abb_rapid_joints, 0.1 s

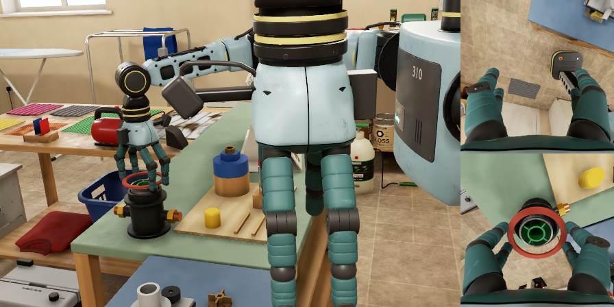R joints 94 31 -104 53 100 -82 -119, 614 -270 128, 0 1 -100, -77 64 0, 83, tips 19 -50 131, 19 49 132, -19 50 132, -19 -50 131. L joints 21 124 -8 103 -55 97 -83, 346 453 360, 0 0 -100, 0 -100 0, 112, tips 19 66 131, 19 -66 131, -19 -66 131, -19 66 131. Torso joints 749. Base. Camera 383 790 548, 3 -94 -33, -100 -1 -5
T_ROB_R: MoveAbsJ [93.7,31.0,-104.1,53.0,100.2,-81.9,-119.1], vmax, fine, tool0;
T_ROB_R: g_MoveTo 83.4;
T_ROB_R: Set_thumb [18.9,-50.2,131.3];
T_ROB_R: Set_index [18.6,49.4,131.6];
T_ROB_R: Set_middle [-18.6,49.9,131.5];
T_ROB_R: Set_ring [-18.6,-49.9,131.4];
T_ROB_L: MoveAbsJ [21.2,123.7,-7.6,103.4,-55.4,97.4,-83.0], vmax, fine, tool0;
T_ROB_L: g_MoveTo 111.7;
T_ROB_L: Set_thumb [18.6,66.1,131.1];
T_ROB_L: Set_index [18.6,-66.1,131.0];
T_ROB_L: Set_middle [-18.6,-66.1,131.0];
T_ROB_L: Set_ring [-18.6,66.1,131.0];
Set_torso [749.0];
Set_base [0.0,0.0,0.0];

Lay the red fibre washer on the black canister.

T_ROB_R: MoveAbsJ [93.4,34.1,-103.4,56.6,100.4,-79.1,-118.7], vmax, fine, tool0;
T_ROB_R: g_MoveTo 68.5;
T_ROB_R: Set_thumb [18.5,-41.9,132.0];
T_ROB_R: Set_index [18.6,36.5,132.3];
T_ROB_R: Set_middle [-18.6,35.9,132.3];
T_ROB_R: Set_ring [-18.6,-36.8,132.2];
T_ROB_L: MoveAbsJ [21.3,123.7,-7.7,103.5,-55.4,97.4,-82.9], vmax, fine, tool0;
Set_base [0.1,0.1,0.0];
